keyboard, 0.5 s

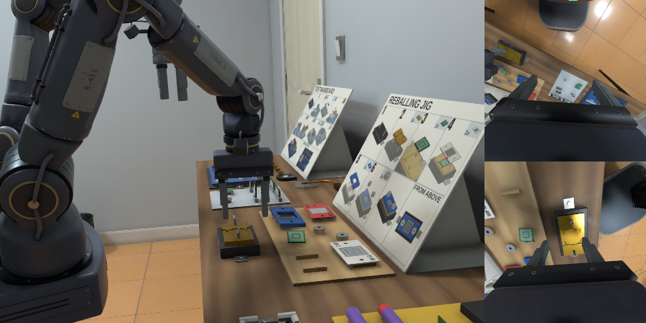R -10 276 902, -2 100 3, -100 -1 -6, 65. L -165 55 1131, 0 100 0, -48 0 88, 110. Camera 349, -1 19 98, 100 6 0

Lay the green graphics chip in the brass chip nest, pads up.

R> d85 f10 s14 i3 e4 j2 x17
